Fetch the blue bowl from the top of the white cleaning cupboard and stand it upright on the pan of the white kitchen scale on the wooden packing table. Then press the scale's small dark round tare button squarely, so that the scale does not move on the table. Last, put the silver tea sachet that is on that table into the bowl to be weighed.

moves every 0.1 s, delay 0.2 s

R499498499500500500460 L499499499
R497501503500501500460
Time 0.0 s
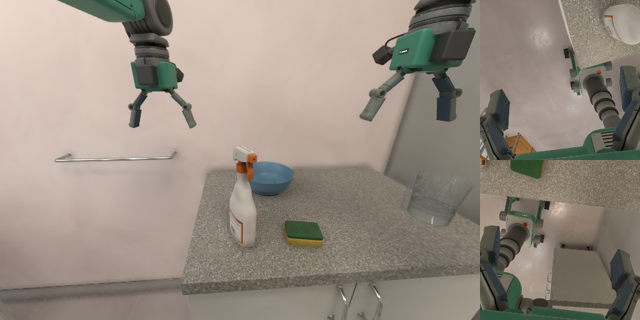C520 R574510335500600500600500495116e612475261 L455517359500600500600500495116e436468276 E502521

R495505509501503501460
R491512519502507503500
R487517528502510504460
R485522535503512505460
R484524538503513505475
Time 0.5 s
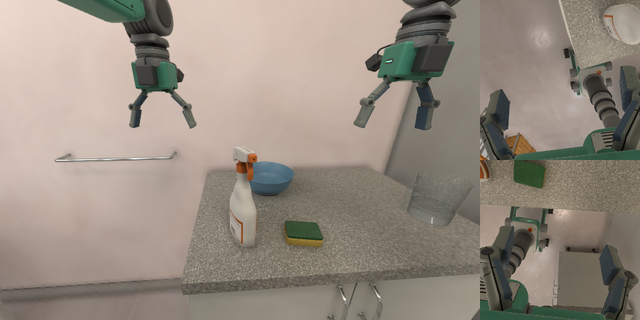C520 R571514342497600502599503488084e610475264 L455517359500600500600500495116e436468276 E502521

R484524539503513506500e487516529
R484524539504513506500e486518530
R484524539504514505500e484518528
R484524540504514505500
R483524540504513506500
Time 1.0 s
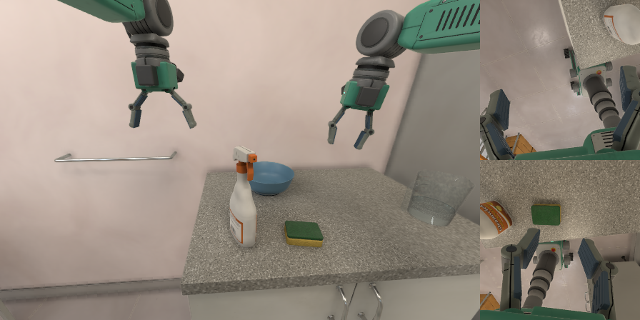C520 R564528363488599508593514465050e603482278 L455517359500600500600500495116e436468276 E502521

R484525539504513506500
R484527538504514506500
R484529536505515506500
R484532533505515506500
R485535529504514506500
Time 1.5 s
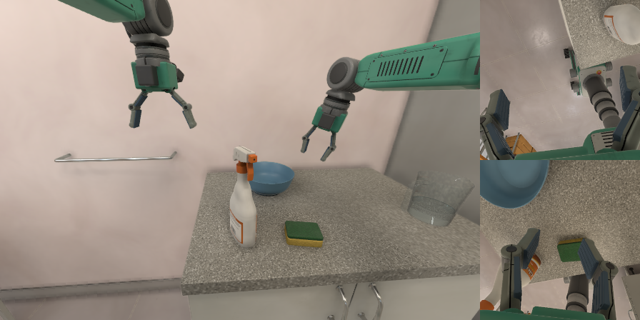C520 R555545387481596519577527442050e590495295 L455518359500600500600500495116e436468275 E502521

R487537525504513505500e489529518
R488537520504513505500
R490531513503510504500
R493521507502507503500
R496511503502504502500
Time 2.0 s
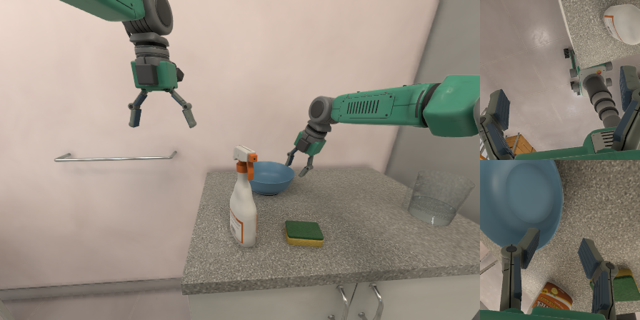C520 R548563399478593529559536428050e586505302 L455517359500600500600500495116e436468275 E502521

R499503500501502501500
hold
hold
hold
hold
hold
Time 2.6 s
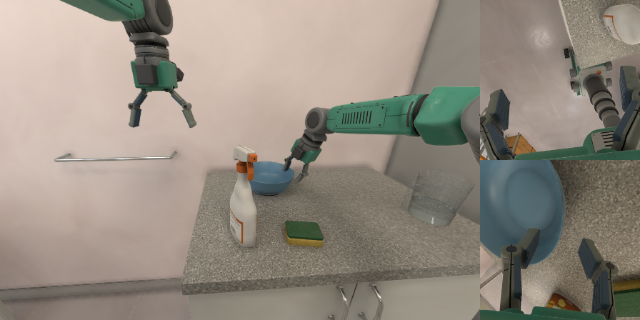C520 R547568401477592531554539426050e585508303 L455517359500600500600500495116e436468275 E502521

R499497497
hold
hold
R500498498
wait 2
R498505501
R496513504
R494520506
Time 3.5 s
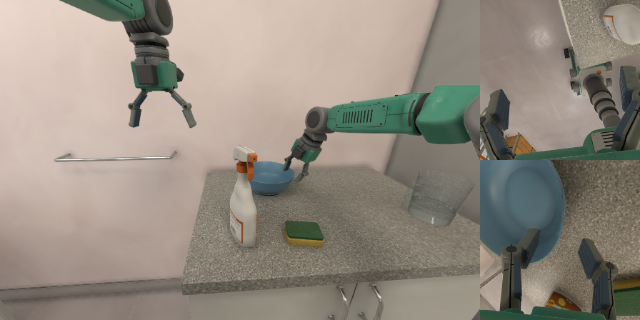C520 R547567401477592531554539426050e585507303 L455517359500600500600500495116e436468275 E502521

R493523506501500500500
R493521506
R495517505
R497509502
R498502499
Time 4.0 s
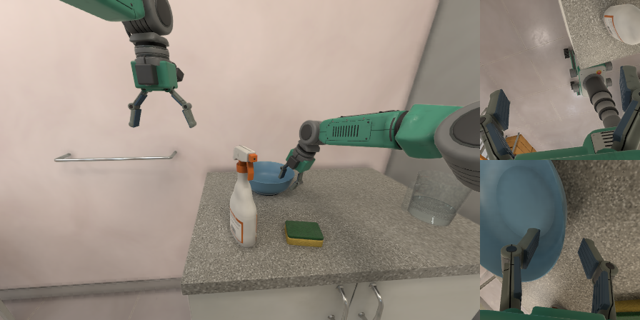C520 R544579405477592532554539426050e581516307 L455517359500600500600500495116e436468275 E502521

hold
R500498498
R500498499500500500460
R500499499500500500460
R500499498500500500460
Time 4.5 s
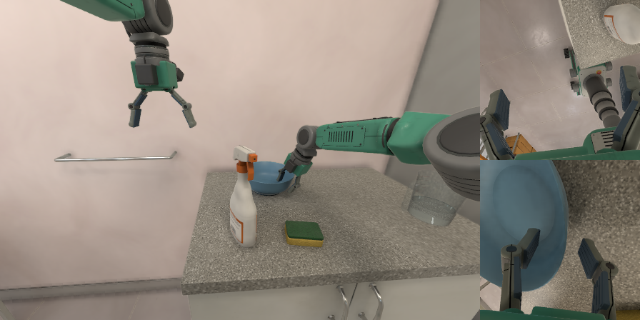C520 R544581406477592532555539426050e580517307 L455517359500600500600500495116e436468275 E502521

hold
R500498498
R499498498500500500466
hold
R500498498
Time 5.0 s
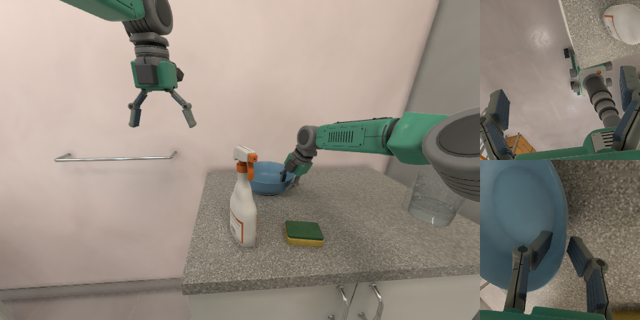C520 R544581406477592532554539426005e580517307 L455517359500600500600500495116e436468275 E502521

hold
R500491497501500500500
R500482496502500501500
R500467494503500502500
R500455491504500503500e511480491
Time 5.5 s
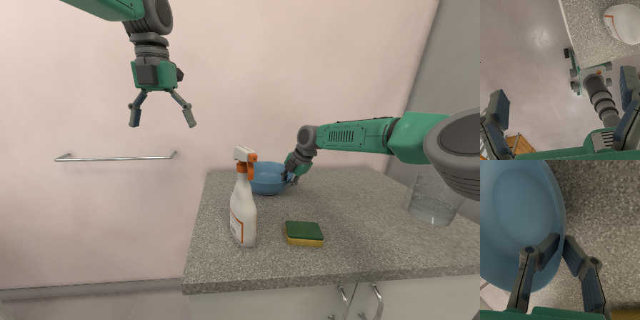C520 R544580405477592532554539426003e581516307 L455517359500600500600500495116e436468275 E502521

R502448488505500503500e516475487
R504447484505499504500
R505448479
R507451475
R509452472
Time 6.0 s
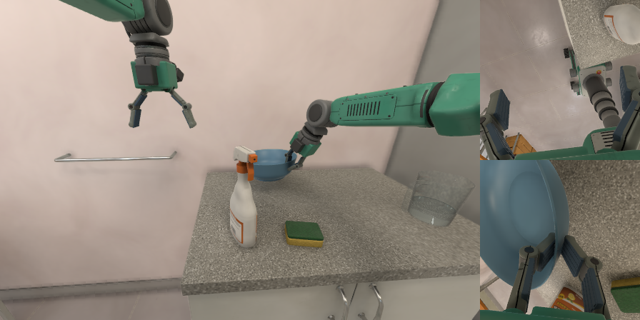C520 R544558401472588539552548429004e588502299 L455517359500600500600500495116e436468275 E502521

R511454470
R512457468e517479476
R512457467e517481475
R513457467e515482474
R513457466e513484474
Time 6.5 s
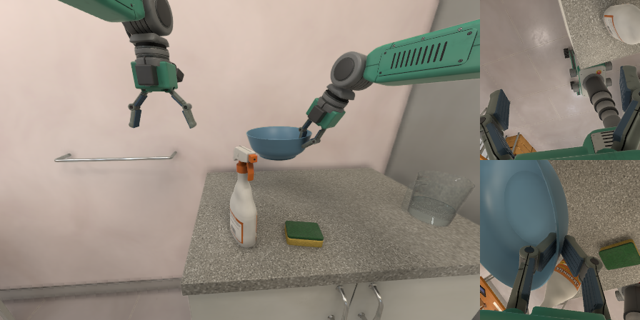C520 R550533386471587539552548430004e597486285 L455517359500600500600500495116e436468275 E502521

R512459467e512486476
R511461469e510488478
R508469476
R505479484
R502489492
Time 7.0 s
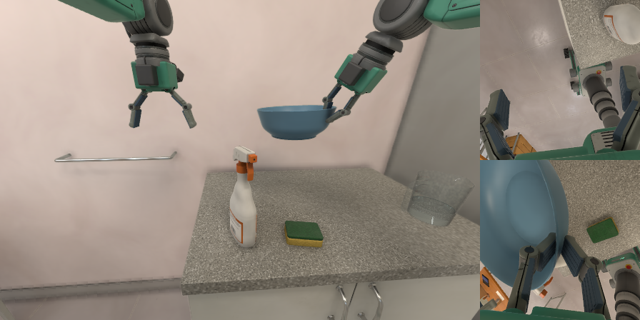C520 R556511368471587539552549430004e605476269 L455517359500600500600500495116e436468276 E502521

R500495497
hold
R498498499
hold
hold
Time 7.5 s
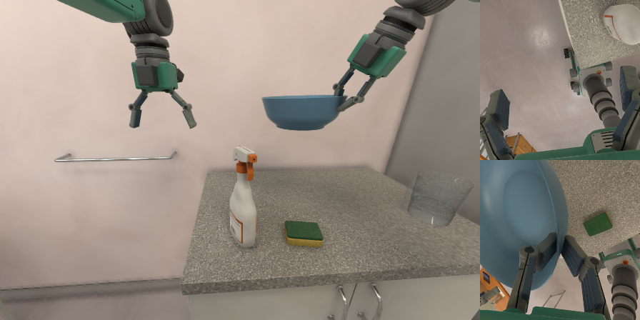C520 R558506364471588538552548430004e606474266 L455518359500600500600500495116e436468276 E502521

hold
R497498499
hold
hold
hold
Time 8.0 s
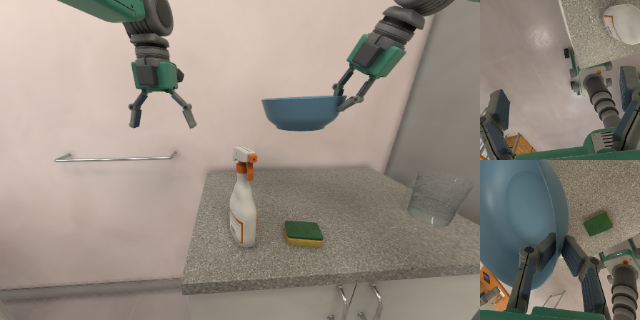C520 R558506364471588538552548430004e605474266 L455517359500600500600500495116e436468276 E502521

hold
B497505504
B491516512
R496497497501500500500 B484529521
B478541529
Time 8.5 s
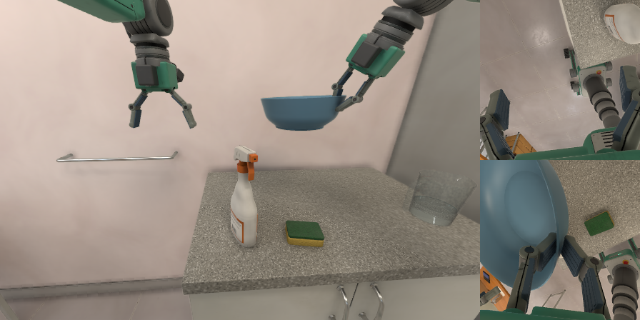C520 R558506364471588538552548430004e605474266 L455517359499600500600501495116e435468276 E502521

B474549535
B472552537
B472551537
B474545535
B478537530
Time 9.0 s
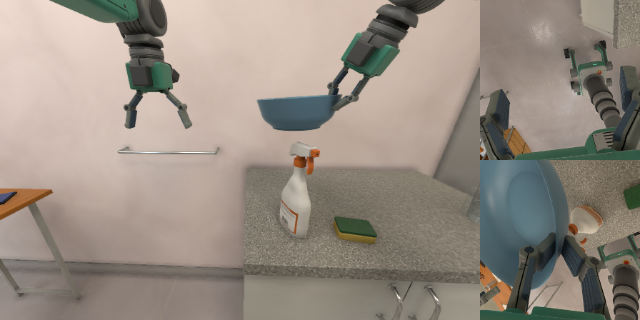C520 R556505364472588539553548430004e604473266 L453518359501600500600499496116e435468275 E502521

B483527522
B491515512
B498505506
B502504508
B504509515
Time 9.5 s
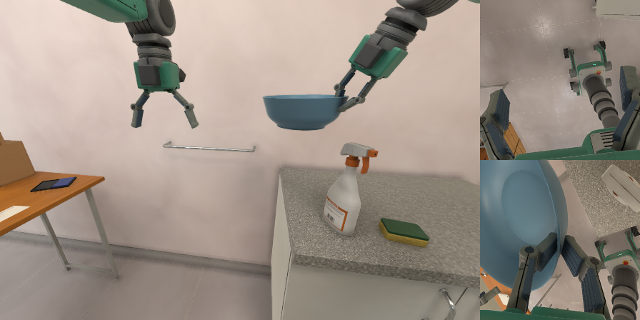C520 R559505364472588539553548430004e610474266 L457518359501600500600499495116e440468277 E502521

B507516523
L488499498 B509522532
B510528540
B512531547
B514534554
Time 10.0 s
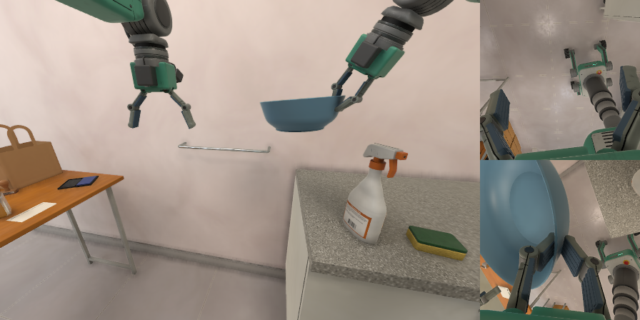C520 R557506364470587539552549430004e605474264 L454517359499600500600501495116e435468276 E502521

B515537560
B515540566
B516543571
B517546574
B518549578
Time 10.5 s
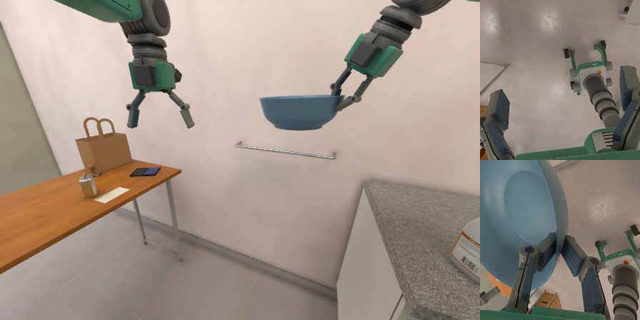C520 R557506364471588539552548430004e604474266 L454517359500600500600500495116e434468275 E502521

B518550581
B518551582
B518551581
B519551581
B518550580
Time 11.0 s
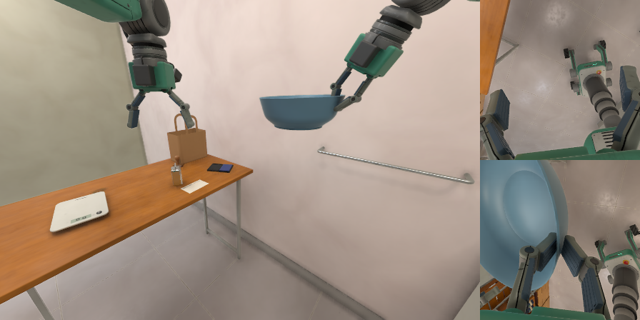C520 R557506364471588539552548430004e604474266 L454517359500600500600500495116e434468275 E502521

B518548577
B517546574
B516544570
B515540565
B514537559
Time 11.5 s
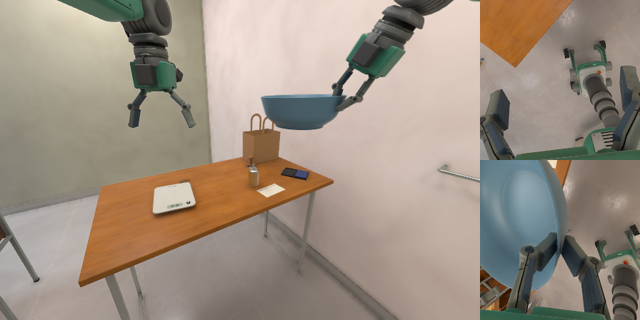C520 R558506364471588539552548430004e609474261 L455518359500600500600500495116e439468275 E502521

B513533553
B511529546
B509523539
B508518531
B506513522
